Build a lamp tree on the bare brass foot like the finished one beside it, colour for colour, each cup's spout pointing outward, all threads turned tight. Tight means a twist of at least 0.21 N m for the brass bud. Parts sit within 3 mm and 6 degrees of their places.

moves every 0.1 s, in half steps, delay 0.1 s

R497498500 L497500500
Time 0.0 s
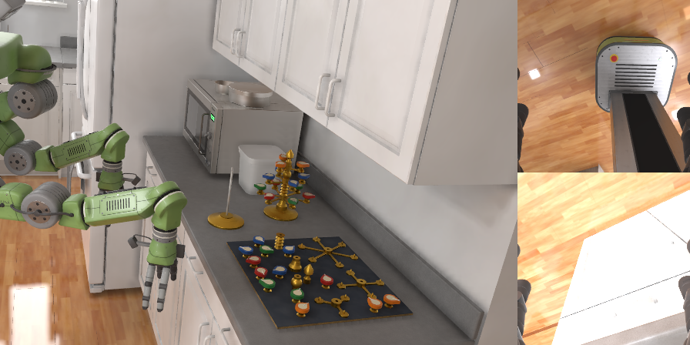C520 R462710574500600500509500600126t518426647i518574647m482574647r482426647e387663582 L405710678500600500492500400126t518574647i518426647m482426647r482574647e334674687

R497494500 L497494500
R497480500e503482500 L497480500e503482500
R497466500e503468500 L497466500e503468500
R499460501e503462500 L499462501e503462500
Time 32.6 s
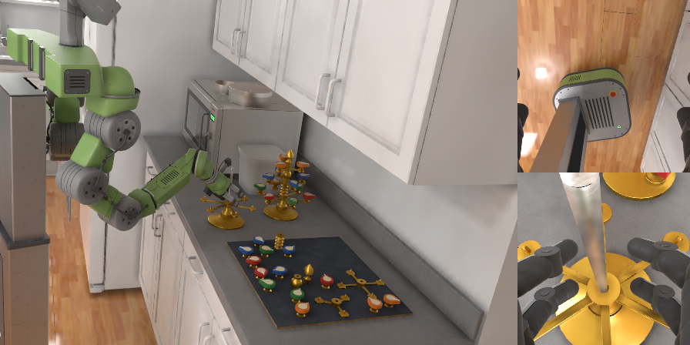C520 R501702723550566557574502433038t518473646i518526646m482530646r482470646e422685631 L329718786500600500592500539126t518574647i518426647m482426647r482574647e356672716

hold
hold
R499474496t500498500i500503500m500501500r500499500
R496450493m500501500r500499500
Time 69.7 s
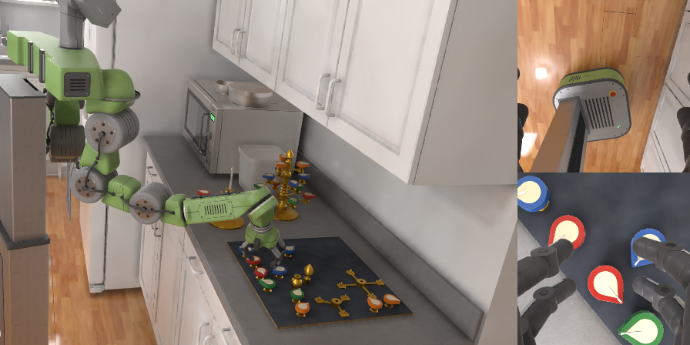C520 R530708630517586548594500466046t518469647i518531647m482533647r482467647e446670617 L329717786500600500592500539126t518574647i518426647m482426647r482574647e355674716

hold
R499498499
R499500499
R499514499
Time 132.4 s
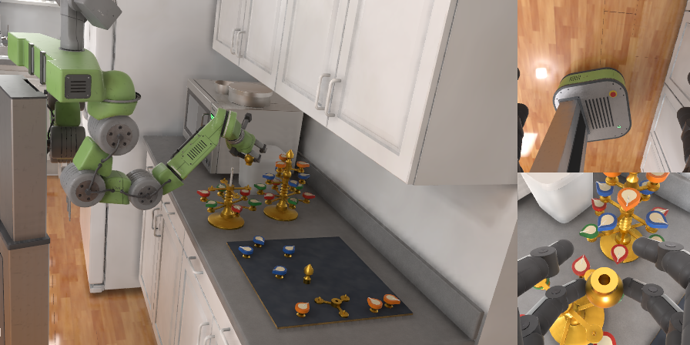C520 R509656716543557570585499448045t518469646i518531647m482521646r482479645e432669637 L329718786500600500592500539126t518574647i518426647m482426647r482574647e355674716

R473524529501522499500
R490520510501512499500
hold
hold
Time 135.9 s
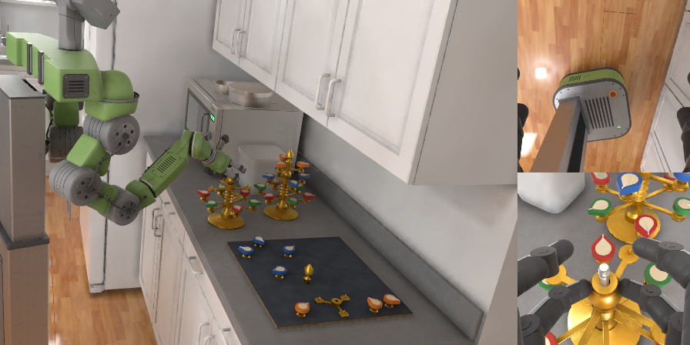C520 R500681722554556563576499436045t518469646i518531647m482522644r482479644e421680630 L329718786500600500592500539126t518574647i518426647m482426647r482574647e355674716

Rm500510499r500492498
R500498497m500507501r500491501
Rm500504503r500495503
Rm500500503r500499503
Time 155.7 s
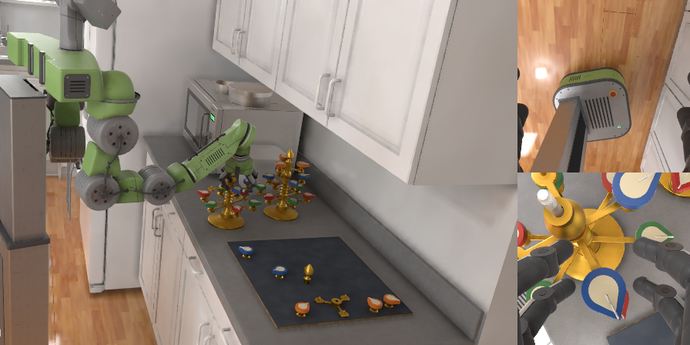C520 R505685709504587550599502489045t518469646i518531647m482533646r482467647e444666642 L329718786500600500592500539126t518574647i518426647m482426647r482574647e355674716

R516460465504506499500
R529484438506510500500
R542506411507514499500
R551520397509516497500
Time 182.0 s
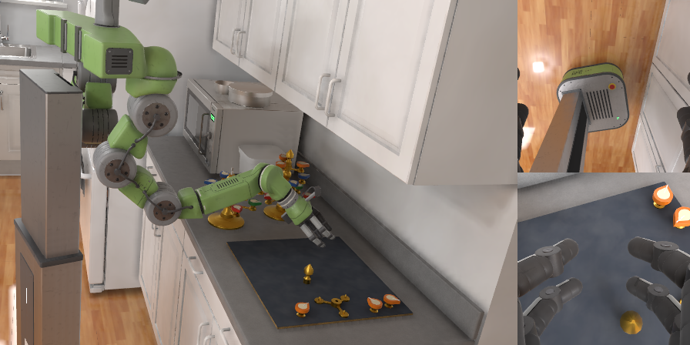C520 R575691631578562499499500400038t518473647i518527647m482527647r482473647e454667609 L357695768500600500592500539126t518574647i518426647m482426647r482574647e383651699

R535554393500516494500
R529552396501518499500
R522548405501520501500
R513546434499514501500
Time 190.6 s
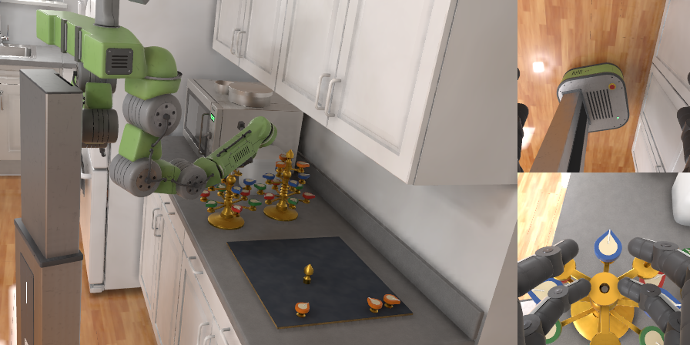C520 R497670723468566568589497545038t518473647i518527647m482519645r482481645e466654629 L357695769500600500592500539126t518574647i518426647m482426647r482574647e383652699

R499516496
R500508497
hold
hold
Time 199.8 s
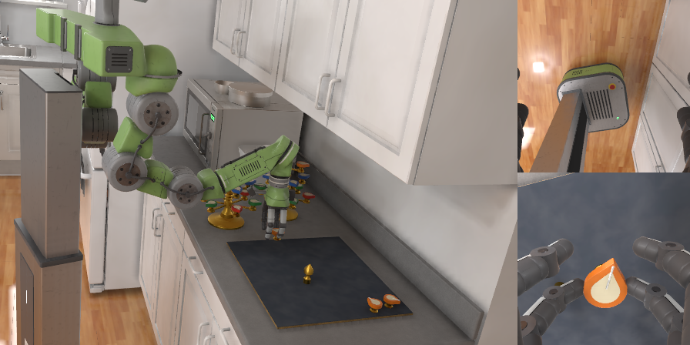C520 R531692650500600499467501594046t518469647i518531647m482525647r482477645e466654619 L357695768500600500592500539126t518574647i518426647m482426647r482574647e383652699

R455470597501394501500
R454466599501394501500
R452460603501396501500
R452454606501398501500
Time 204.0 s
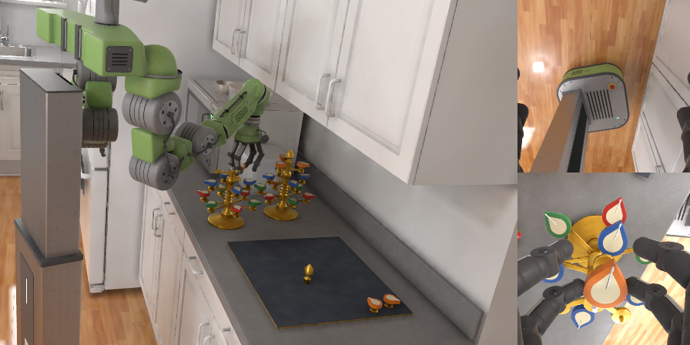C520 R508668706498600498425497434046t518469647i518531647m482525646r482477645e470631647 L357695768500600500592500539126t518574647i518426647m482426647r482574647e383652699

R496508499
R494516500499502499500
R494520500e497512500
R496518499e496508496
R499516496e497506494
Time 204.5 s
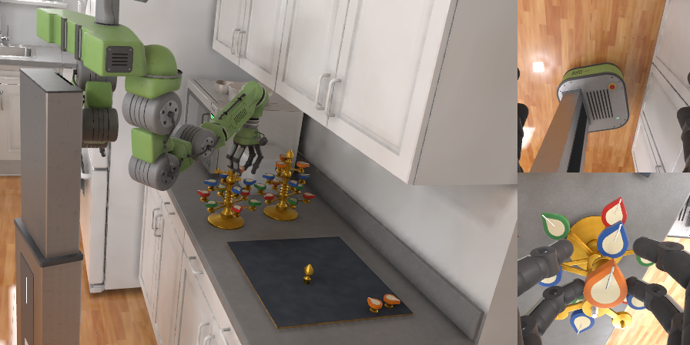C520 R507671707498600497425497434046t518469647i518531647m482525646r482477645e469633647 L357695769500600500592500539126t518574647i518426647m482426647r482574647e383652699

R500512497e499506496
R500506497e499504499
Re499502499
hold
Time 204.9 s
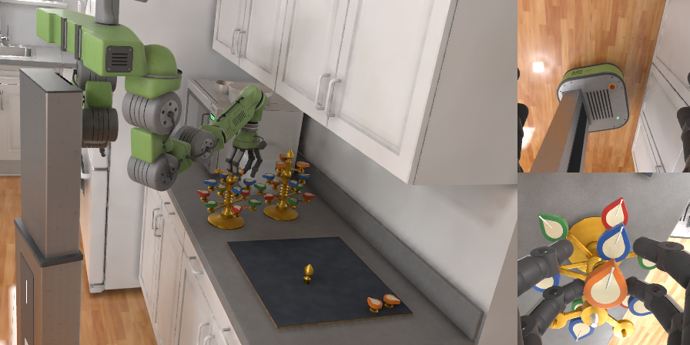C520 R507673707498600497425497434046t518469647i518531647m482525646r482477645e469633646 L357695768500600500592500539126t518574647i518426647m482426647r482574647e383652699

hold
Rm500511500r500488500
Rm500513500
Rm500513500r500489499
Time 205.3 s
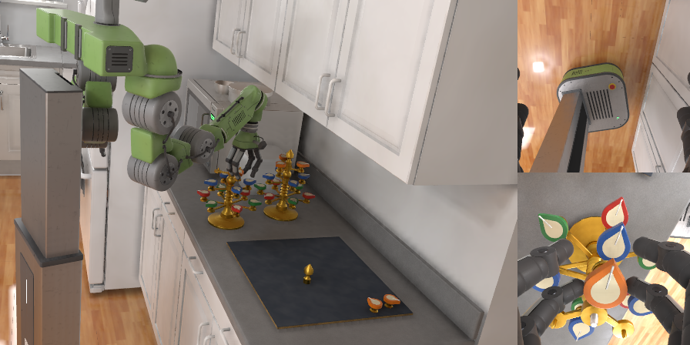C520 R507673707498600497425497434046t518469647i518531647m482528646r482474645e469633646 L357695769500600500592500539126t518574647i518426647m482426647r482574647e383652699

Rm500507500r500492500
Rm500499500r500499501
Rm500496500r500501502
Rr500503501
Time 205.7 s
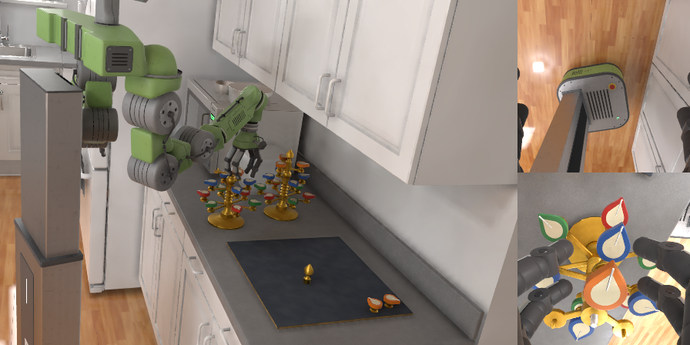C520 R507673707498600497425497434046t518469647i518531647m482535647r482465646e469633646 L357695769500600500592500539126t518574647i518426647m482426647r482574647e383652699

Rr500502501
hold
hold
R501480493501502499500m500498500r500502500
R506466486497506497500
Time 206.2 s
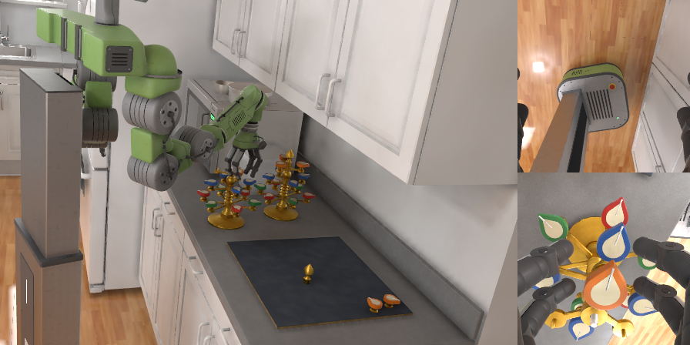C520 R507672707499600497424497435046t518469647i518531647m482533647r482467647e469633646 L357695769500600500592500539126t518574647i518426647m482426647r482574647e383652699

R516488470490518493500m500498500r500502500
R526526452483530489500
R536562437476540484500
R546578430472548483500e506530492
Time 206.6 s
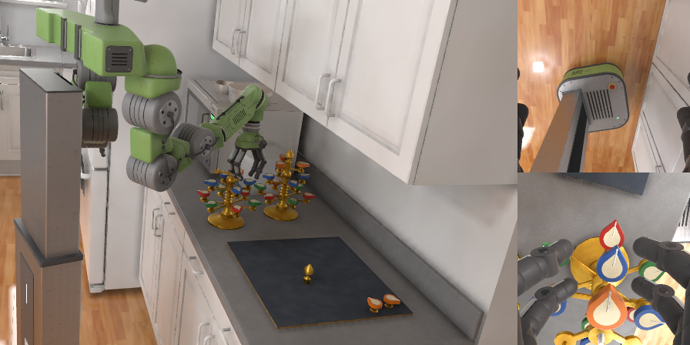C520 R513676698505599486413497451046t518469647i518531647m482531647r482469647e469633644 L357695769500600500592500539126t518574647i518426647m482426647r482574647e383652699

R553588428470562487500e521520502
R559584434470574490500e539510515
R563568444475586494500e562496526
R564552451477594497500e580488528
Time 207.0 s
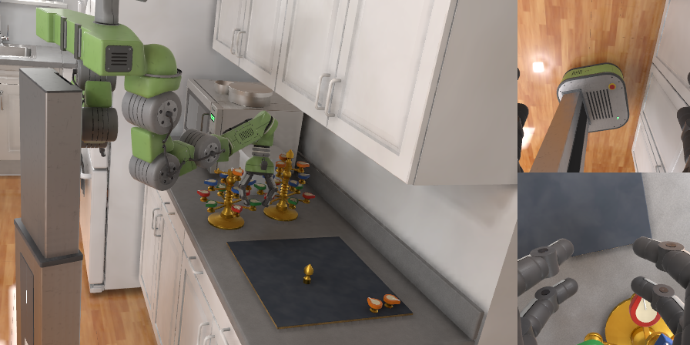C520 R524693684497593464400498501046t518469647i518531647m482531647r482469647e477635647 L357695768500600500592500539126t518574647i518426647m482426647r482574647e383652699

R564534457483600500500
R563524458487602501500
R563510458492604500500
R560504455496606501500
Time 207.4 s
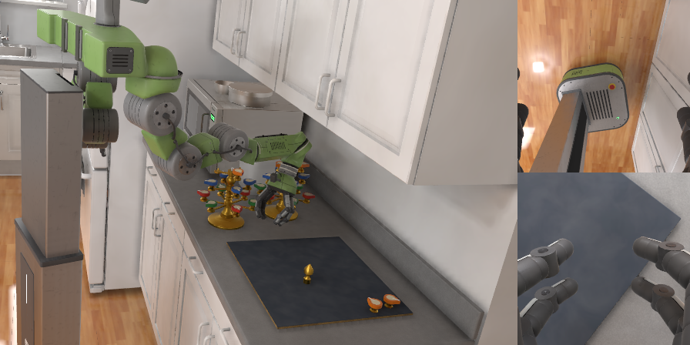C520 R535698677472589464421500561046t518469647i518531647m482531647r482469647e492630650 L357695769500600500592500539126t518574647i518426647m482426647r482574647e383652699

R560500453499606499500
R560498450499606499500
R560498447499606501500
R559496445500606503500
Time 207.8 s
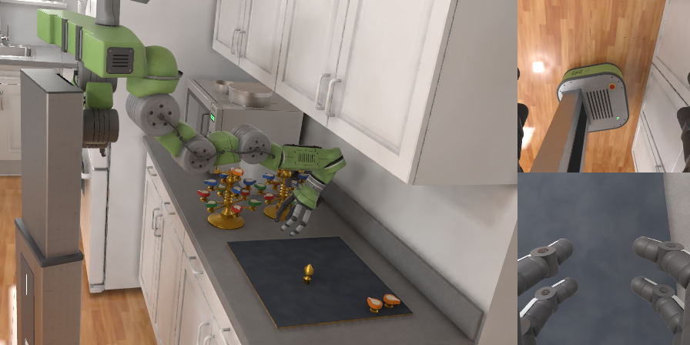C520 R549699667453588496495502600046t518469647i518531647m482531647r482469647e510626638 L357694768500600500592500539126t518574647i518426647m482426647r482574647e383652699

R557494444501606504500
R556494445503604506500
R554492444506602509500
R554492444507602507500
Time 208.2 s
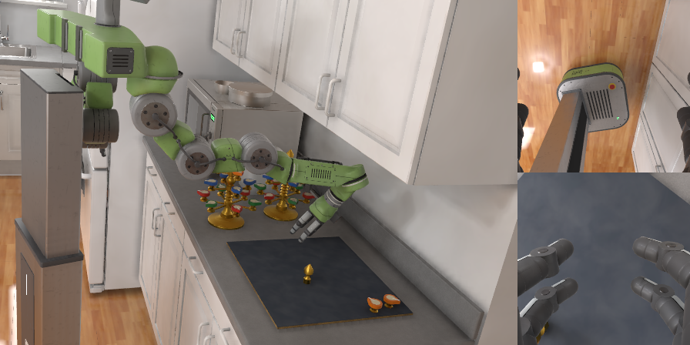C520 R562697657459586532565502576046t518469647i518531647m482531647r482469647e513628621 L357694768500600500592500539126t518574647i518426647m482426647r482574647e383652699

R556492443510604504500
R553492443513604504500
R553494443514604503500
R556494443514602500500
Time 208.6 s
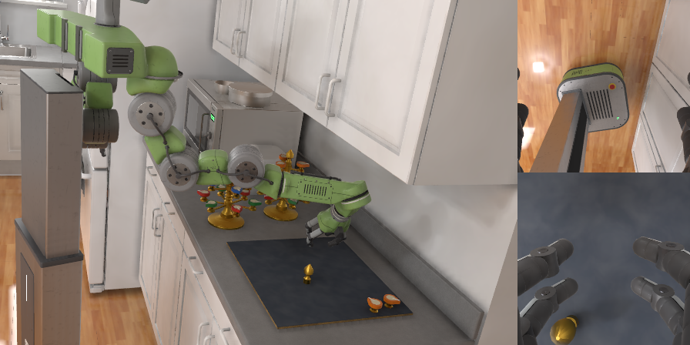C520 R575696646492581559599502511046t518469647i518531647m482531647r482469647e503633608 L357694768500600500592500539126t518574647i518426647m482426647r482574647e383652699

R559498437513602496500
R563502430513602493500
R567508420510602490500
R570514412507600490500
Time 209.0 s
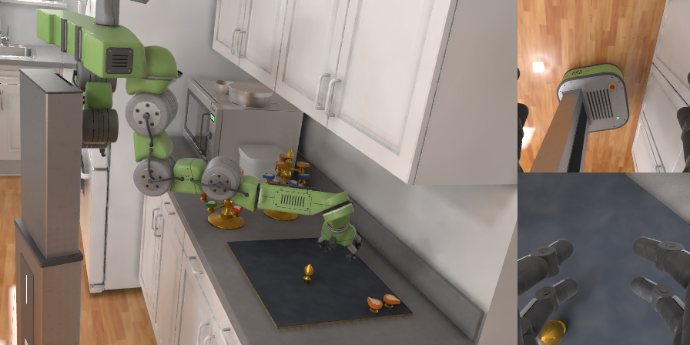C520 R589696631538575554581502441046t518469647i518531647m482531647r482469647e489641603 L357694768500600500592500539126t518574647i518426647m482426647r482574647e383652699

R572520405503594492500
R572524405500588494500
R567528409499582496500
R560532419499574496500
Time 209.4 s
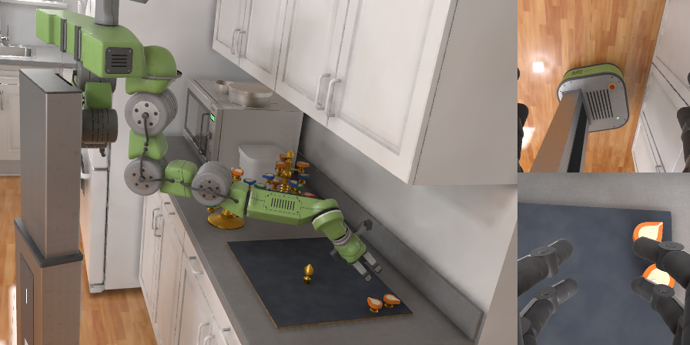C520 R603700612564572526536502407046t518469647i518531647m482531647r482469647e487644603 L357694768500600500592500539126t518574647i518426647m482426647r482574647e383652699

R543534441499554496500
R527532465497534497500
R511522483496516499500
R501508496
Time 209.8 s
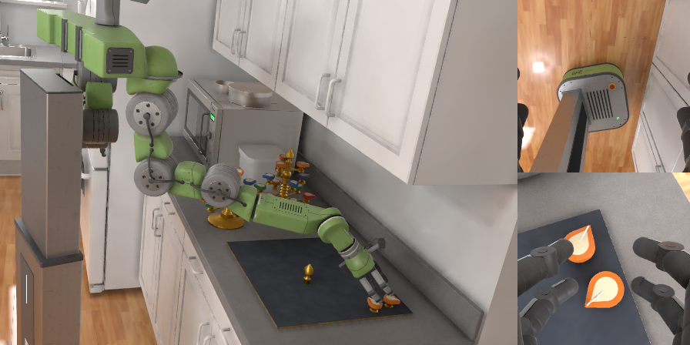C520 R612707600570571502502501400046t518469647i518531647m482531647r482469647e493645603 L357694768500600500592500539126t518574647i518426647m482426647r482574647e383652699

hold
R496500501500500500500
hold
hold
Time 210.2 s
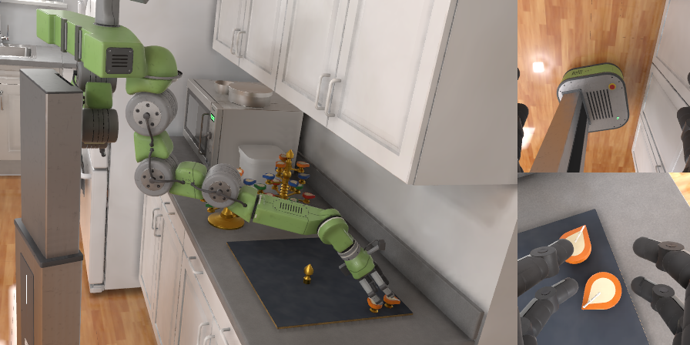C520 R612708600571571502501501400046t518469647i518531647m482531647r482469647e493645604 L357694768500600500592500539126t518574647i518426647m482426647r482574647e383652699

hold
hold
hold
R496498501
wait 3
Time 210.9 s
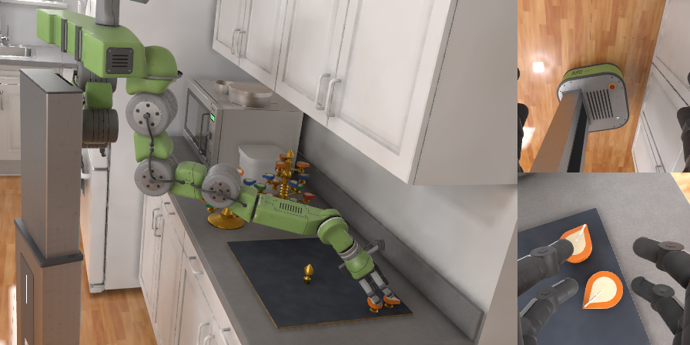C520 R612708600570571502501501400046t518469647i518531647m482531647r482469647e493645604 L357694768500600500592500539126t518574647i518426647m482426647r482574647e383652699

R500512500e503512503 Le500498500
R500526500499500499500
R499532501
R499526501
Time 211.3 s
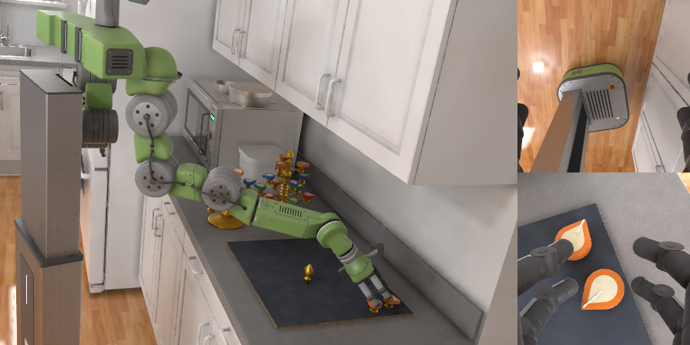C520 R612712601571571501501500400046t518469647i518531647m482531647r482469647e493647604 L357694768500600500592500539126t518574647i518426647m482426647r482574647e383652699

R497518500
hold
hold
hold
hold
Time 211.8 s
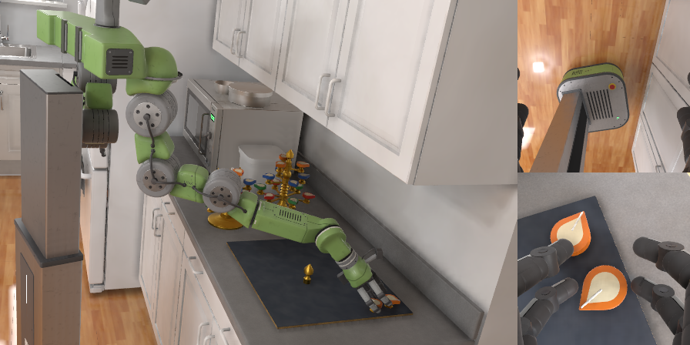C520 R612715601571571501501500400046t518469647i518531647m482531647r482469647e494648604 L357694768500600500592500539126t518574647i518426647m482426647r482574647e383652699

R499498499m500492500r500510500
Rm500488500r500514499
Rm500482495r500518495
Rm500482495r500518494
hold
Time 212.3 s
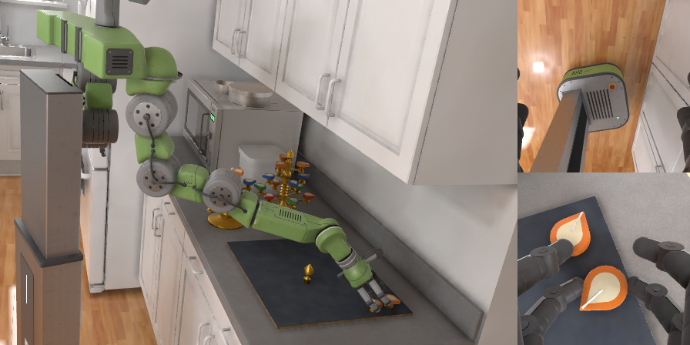C520 R612714601571571501501500400046t518469647i518531647m482525647r482476647e494648604 L357694768500600500592500539126t518574647i518426647m482426647r482574647e383652699

Rr500517494
hold
hold
hold
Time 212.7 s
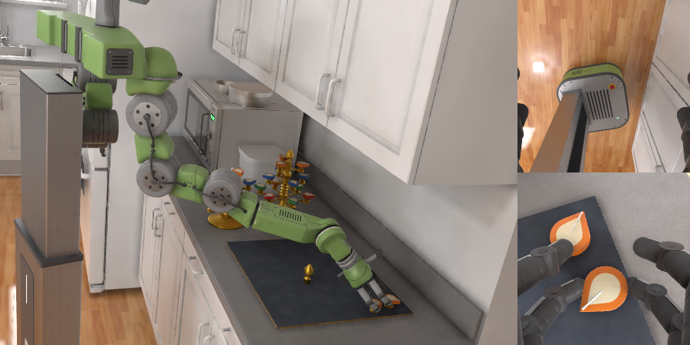C520 R612715601571571501501500400046t518469647i518531647m482525647r482477646e494648604 L357694768500600500592500539126t518574647i518426647m482426647r482574647e383652699

hold
R497474500e494500503
R496448501e486500503
R489432511500500500500e479496507
R476434524
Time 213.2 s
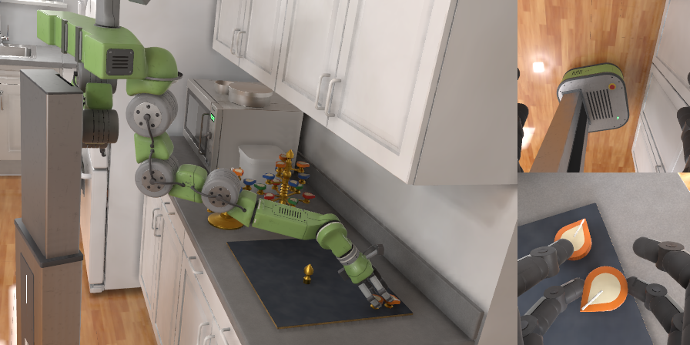C520 R612708601571571501501500400046t518469647i518531647m482525647r482477646e491648604 L357694768500600500592500539126t518574647i518426647m482426647r482574647e383652699

R458456546500496500500
R443480567500492500500
R433486586500488500500
R431474595500486500500
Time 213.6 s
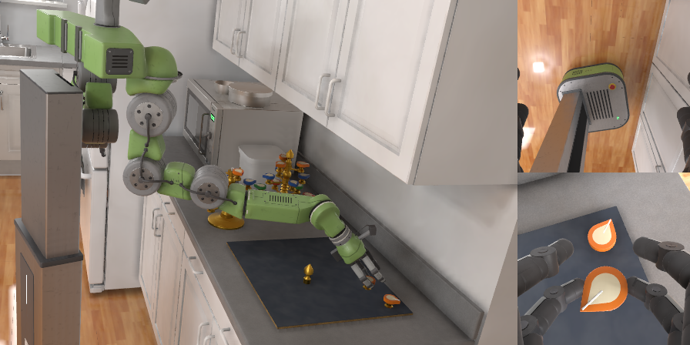C520 R603700612571571503505500400046t518469647i518531647m482525647r482477646e480648608 L357694768500600500592500539126t518574647i518426647m482426647r482574647e383652699

R434464598500486500500e445514521 Le500498500
R440456598501486501500e453520518 Le500496500
R444454600501486501500
R447452603501484501500
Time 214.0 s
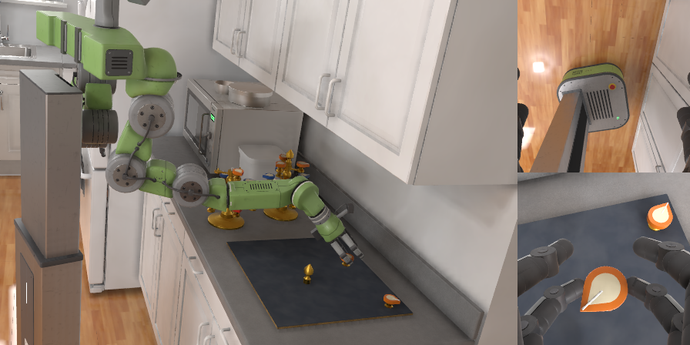C520 R590692633570570510515500401046t518469647i518531647m482525647r482477646e469651612 L357694768500600500592500539126t518574647i518426647m482426647r482574647e383651699

R447454603500484500500
R445452601500486500500
R441454600501488501500
R435456597501488501500
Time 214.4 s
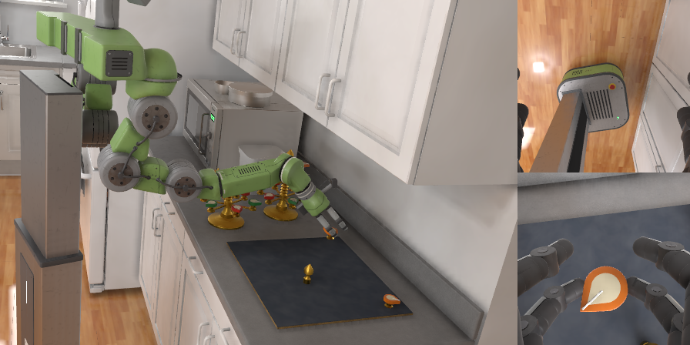C520 R580684651569570516523499403046t518469647i518531647m482525647r482477646e465649614 L357694768500600500592500539126t518574647i518426647m482426647r482574647e384651699

R425460593501490501500
R418464585501492501500
R406470575500492500500
R399470565500490500500
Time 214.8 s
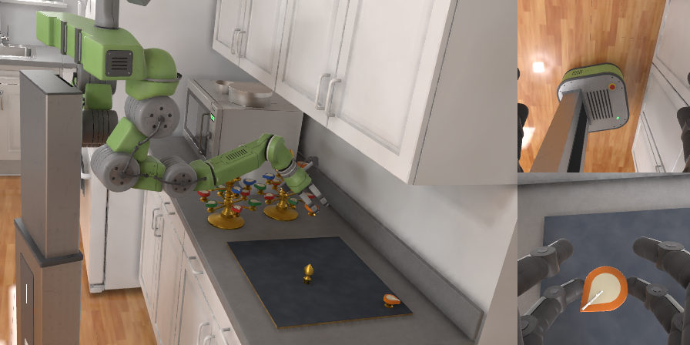C520 R563675673567571521530500405046t518469647i518531647m482525647r482477646e458649617 L357695768500600500592500539126t518574647i518426647m482426647r482574647e383651699

R395470558501484501500
R393470554501480501500
R393470554501474501500
R395468553500472500500
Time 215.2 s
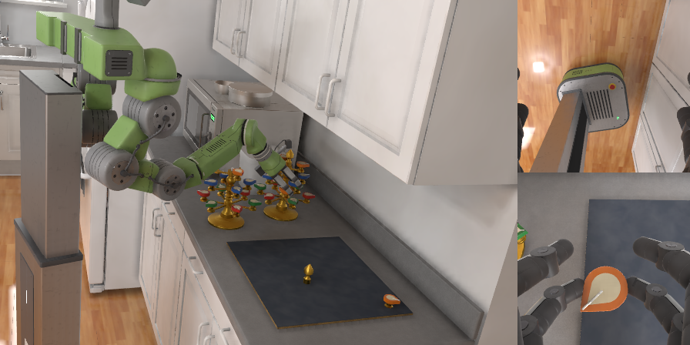C520 R541668686565570529541500409046t518469647i518531647m482525647r482477646e451651614 L357695768500600500592500539126t518574647i518426647m482426647r482574647e383651699

R396466554499470501500
R396466557500468503500
R398468561501468501500
R399474565501472501500
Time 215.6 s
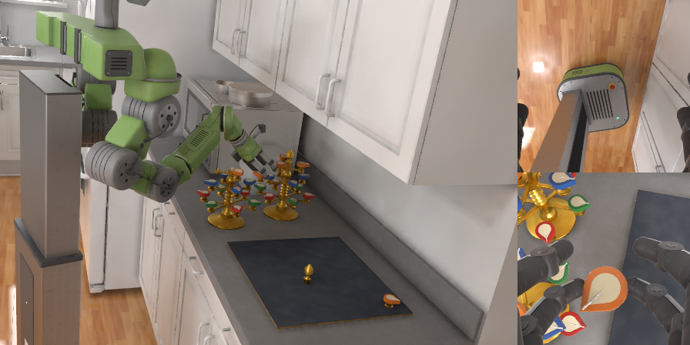C520 R519661698557570542559500419046t518469647i518531647m482525647r482477646e448652613 L357695768500600500592500539126t518574647i518426647m482426647r482574647e383651699

R400484570500480503500
R403494575499486501500
R412506575500490500500
R424516568
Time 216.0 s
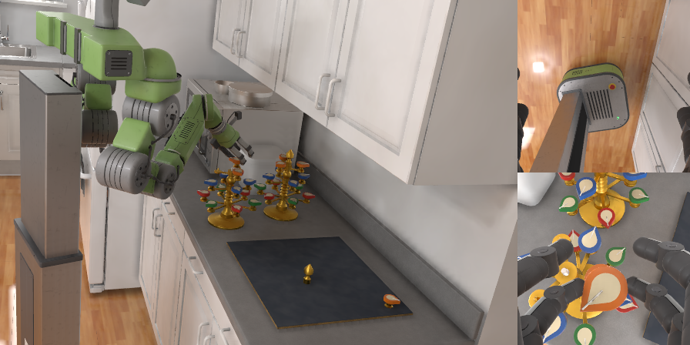C520 R501659711552571548569499427046t518469647i518531647m482525647r482477646e447651617 L357694768500600500592500539126t518574647i518426647m482426647r482574647e383651699

R443524553501496501500
R463524534
R481516515
hold
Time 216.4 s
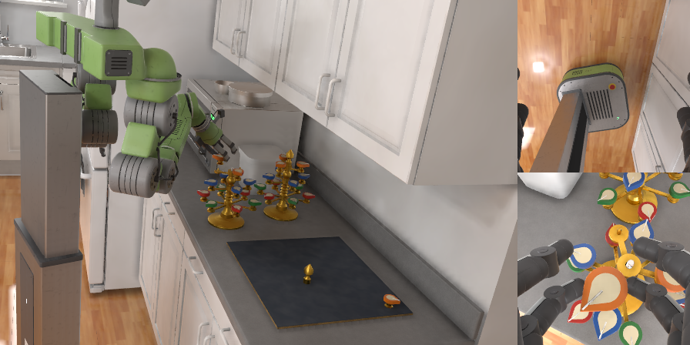C520 R488663724550571549570499429046t518469647i518531647m482525647r482477646e446651624 L357695769500600500592500539126t518574647i518426647m482426647r482574647e383651699

hold
hold
hold
hold
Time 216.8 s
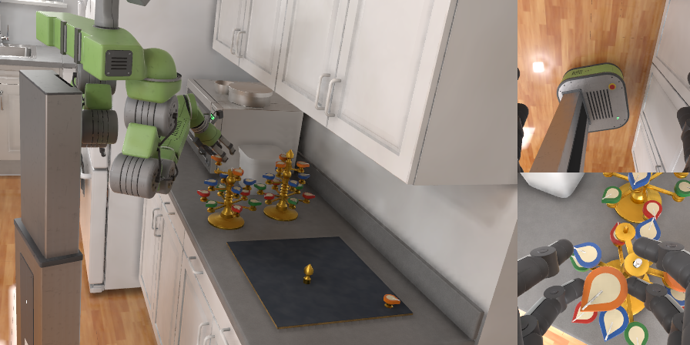C520 R488664724550571550571500429046t518469647i518531647m482525647r482477646e446651623 L357695768500600500592500539126t518574647i518426647m482426647r482574647e383651699

R501500496
hold
hold
hold
R500508497500502500500
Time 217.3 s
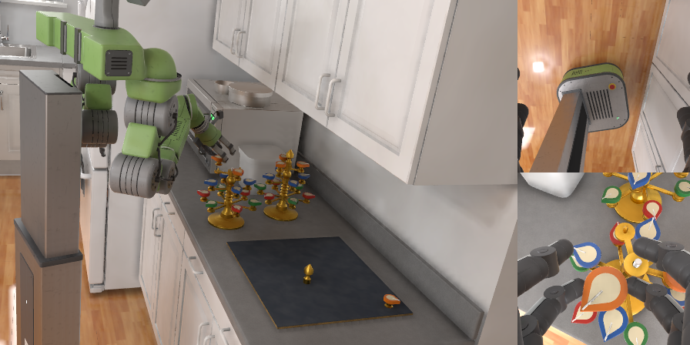C520 R488664724550571550571500429046t518469647i518531647m482525647r482477646e446651623 L357695769500600500592500539126t518574647i518426647m482426647r482574647e383651699

R500516497501504499500e500512500
R500522497e499520499 Le500500500
R500520497e500520500
R500516497e500516500 Le500498500
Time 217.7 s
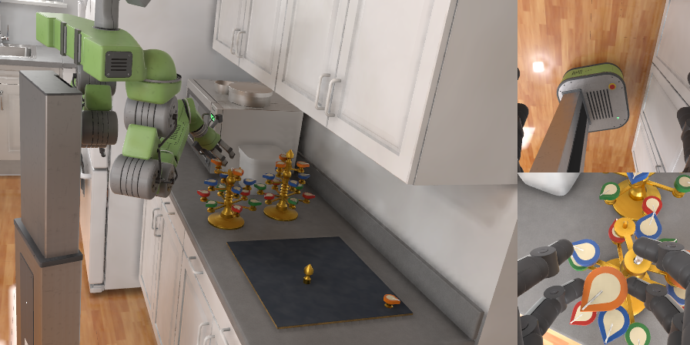C520 R488667724551570549570500428046t518469647i518531647m482525647r482477646e446654623 L357695768500600500592500539126t518574647i518426647m482426647r482574647e383651699

R500514497e500512500
R500506497e500506500
Re499502499
hold
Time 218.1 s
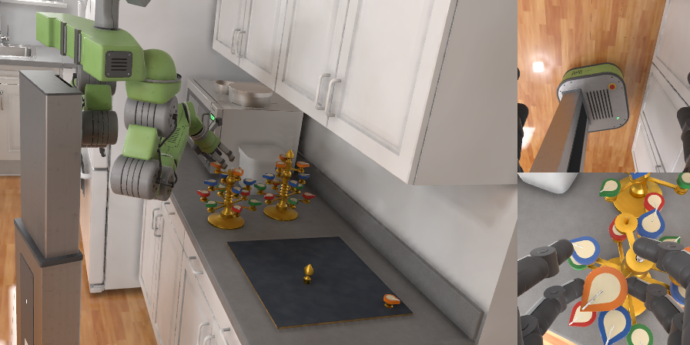C520 R488670724551570549570500428046t518469647i518531647m482525647r482477646e446656623 L357695769500600500592500539126t518574647i518426647m482426647r482574647e383651699

hold
Rm500506500r500493500
Rm500513500r500488500
hold
Rr500488500
